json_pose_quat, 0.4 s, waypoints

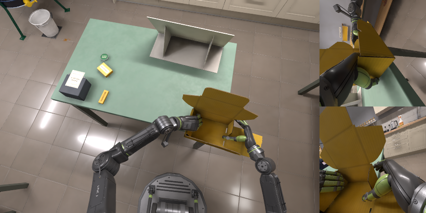R 511 -234 42, 38 81 -45, 92 -32 21, 92, tips 15 -7 124, 21 101 125, 4 100 125, -13 101 122, -28 99 105. L 535 -51 22, 55 -18 -81, 22 97 -6, 30, tips 15 -25 124, 21 -71 126, 4 -68 125, -13 -65 122, -28 -66 109. Base. Camera 289 55 909, 33 7 -94, 9 -99 -4
{"right": {"position": [0.511, -0.234, 0.042], "rotation": [0.227, -0.660, -0.536, -0.474], "gripper": 0.092, "thumb": [0.015, -0.007, 0.124], "index": [0.021, 0.101, 0.125], "middle": [0.004, 0.100, 0.125], "ring": [-0.013, 0.101, 0.122], "little": [-0.028, 0.099, 0.105]}, "left": {"position": [0.535, -0.051, 0.022], "rotation": [0.299, 0.098, 0.947, -0.065], "gripper": 0.030, "thumb": [0.015, -0.025, 0.124], "index": [0.021, -0.071, 0.126], "middle": [0.004, -0.068, 0.125], "ring": [-0.013, -0.065, 0.122], "little": [-0.028, -0.066, 0.109]}, "base": [0.000, 0.000, 0.000]}

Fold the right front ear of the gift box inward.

{"right": {"position": [0.470, -0.297, 0.046], "rotation": [0.230, -0.605, -0.583, -0.491], "gripper": 0.065, "thumb": [0.015, 0.009, 0.124], "index": [0.021, 0.088, 0.125], "middle": [0.004, 0.086, 0.125], "ring": [-0.013, 0.087, 0.122], "little": [-0.028, 0.086, 0.109]}, "left": {"position": [0.535, -0.052, 0.015], "rotation": [0.305, 0.098, 0.945, -0.064], "gripper": 0.028, "thumb": [0.015, -0.026, 0.124], "index": [0.020, -0.070, 0.126], "little": [-0.027, -0.066, 0.109]}}
